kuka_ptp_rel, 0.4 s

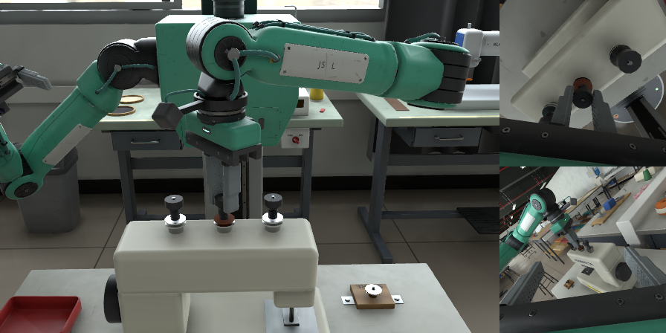R joints 3 45 36 130 -71 66 0, 456 -345 379, 61 79 -7, 71 -58 -41, 110. L joints 97 14 -82 83 95 -100 -163, 610 -7 280, 0 0 -100, -80 -61 0, 25. Torso joints 574. Base. Camera 1195 15 576, -92 2 -39, 3 100 0

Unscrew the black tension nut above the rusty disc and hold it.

R: PTP_REL {A1 0.01, A2 0.01, A3 0.00, A4 -0.05, A5 0.02, A6 0.01, A7 -0.02}
L: PTP_REL {A1 0.83, A2 -0.04, A3 -1.17, A4 -0.19, A5 0.65, A6 0.74, A7 34.33}
L: GRIP(11.7)
